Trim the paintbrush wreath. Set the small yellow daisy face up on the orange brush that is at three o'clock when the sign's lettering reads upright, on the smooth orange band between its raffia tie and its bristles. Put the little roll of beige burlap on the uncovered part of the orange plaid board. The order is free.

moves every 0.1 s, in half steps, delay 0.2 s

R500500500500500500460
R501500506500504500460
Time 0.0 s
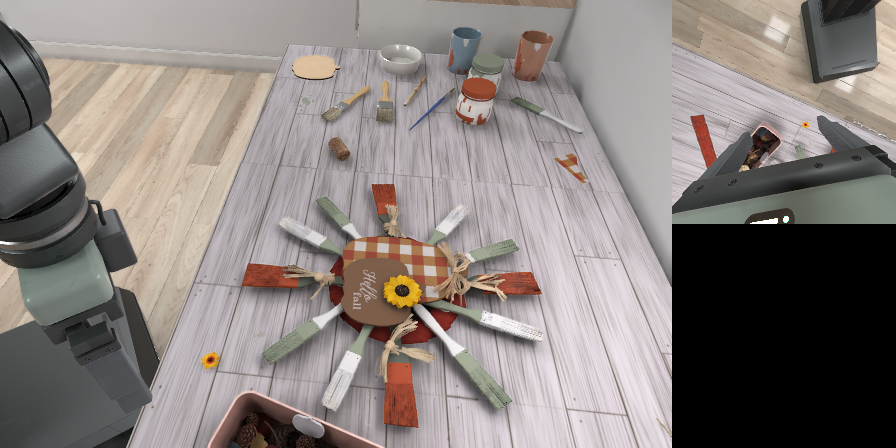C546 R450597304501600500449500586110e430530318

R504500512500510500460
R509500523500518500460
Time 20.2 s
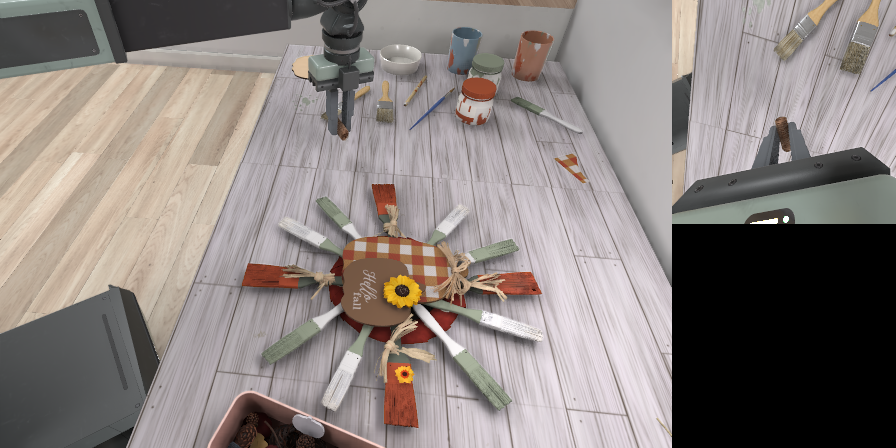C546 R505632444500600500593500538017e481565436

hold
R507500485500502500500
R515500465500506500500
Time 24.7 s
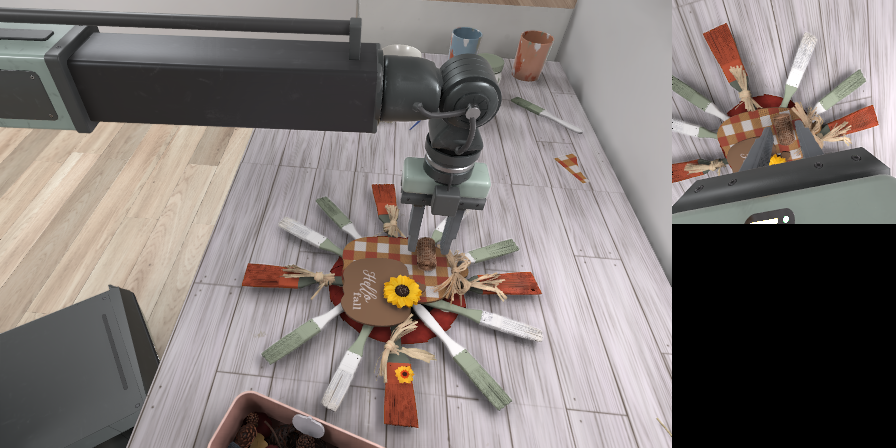C546 R538631367500600500599500489038e513564370

R500444500e500456500
R500450500e500456500
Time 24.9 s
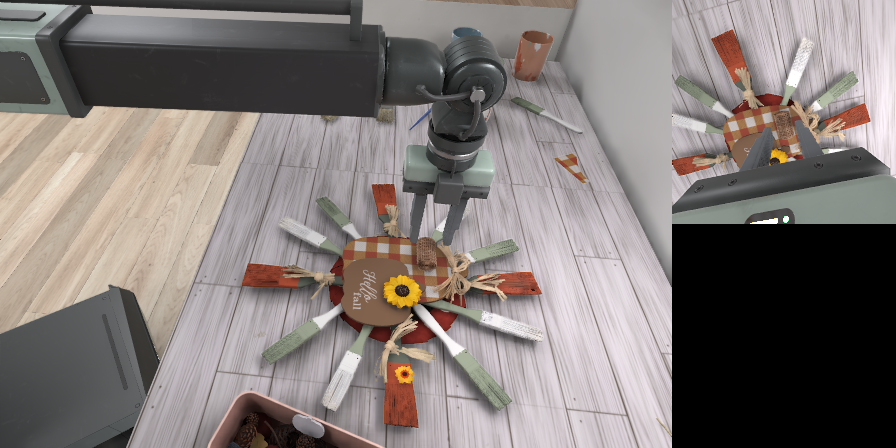C546 R538626367500600500599500489038e513559370

R500464500e500464500
R500482500
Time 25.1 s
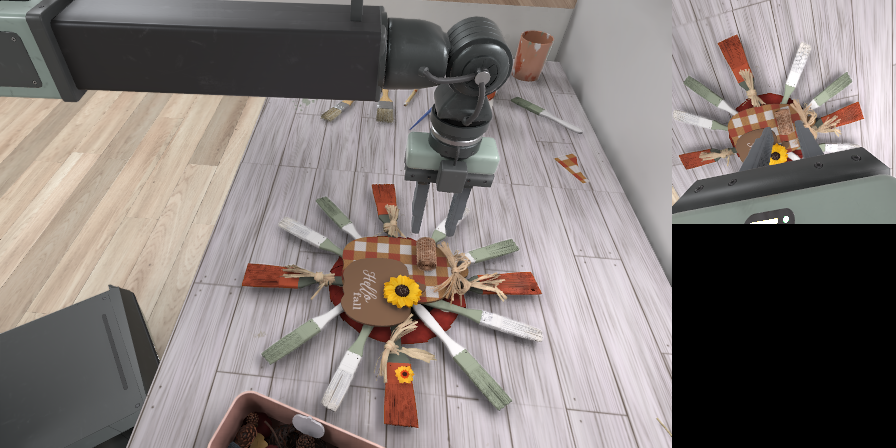C546 R538621367500600500599500489038e513554370

hold
hold
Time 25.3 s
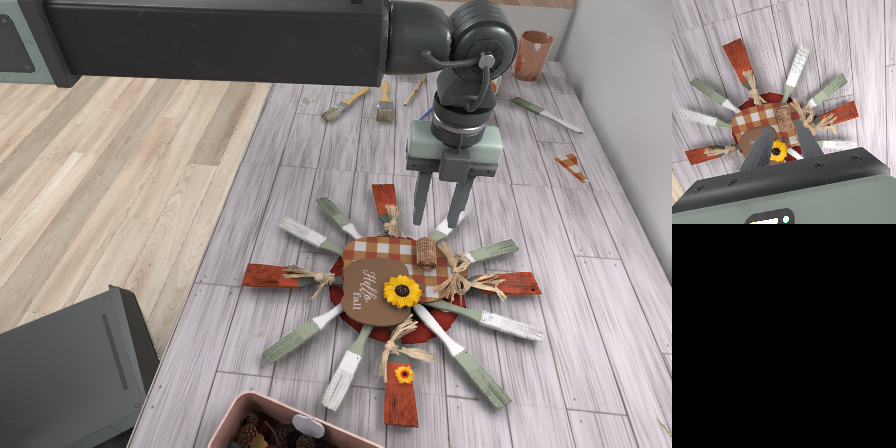C546 R538618367500600500599500489038e513551370

hold
hold
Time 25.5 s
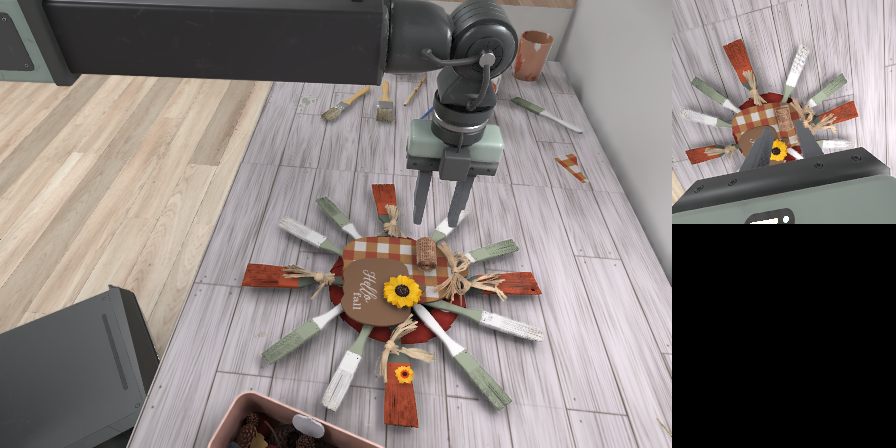C546 R538619367500600500599500489038e513552370

hold
hold
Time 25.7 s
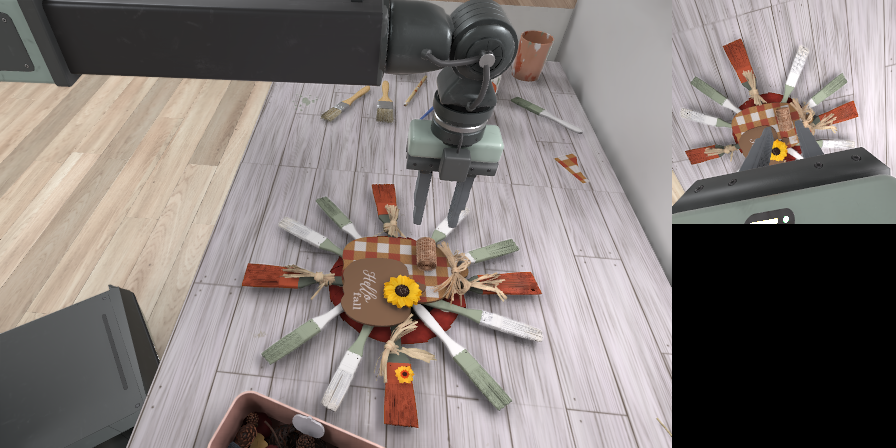C546 R538619367500600500599500489038e513552370

hold
hold
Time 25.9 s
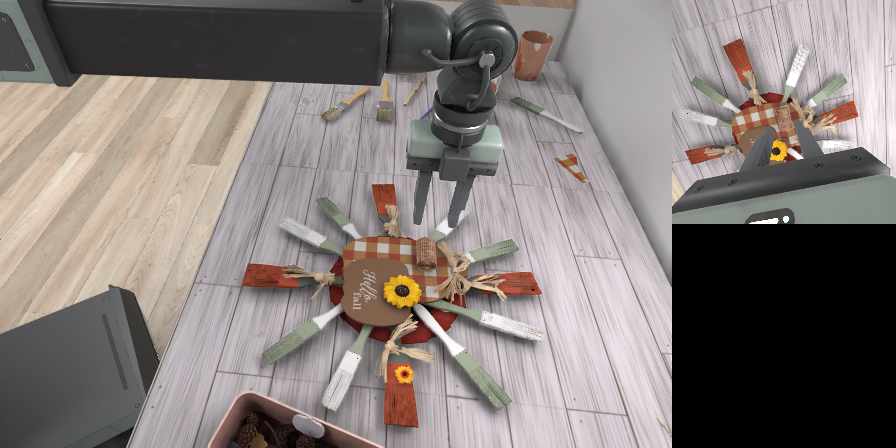C546 R538619367500600500599500489038e513552370

hold
hold
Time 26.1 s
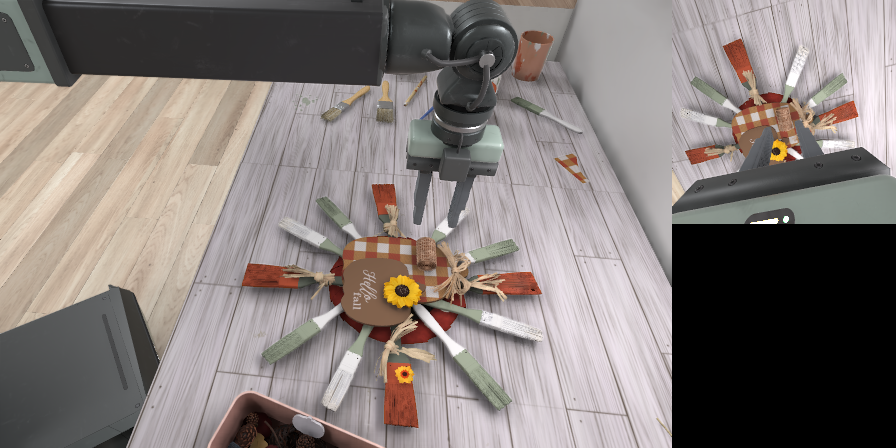C546 R538619367500600500599500489038e513552370

hold
hold
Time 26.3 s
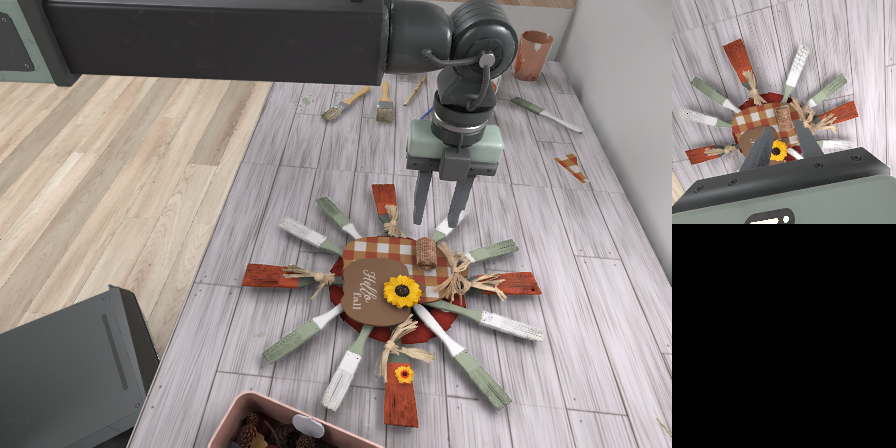C546 R538619367500600500599500489038e513552370

done
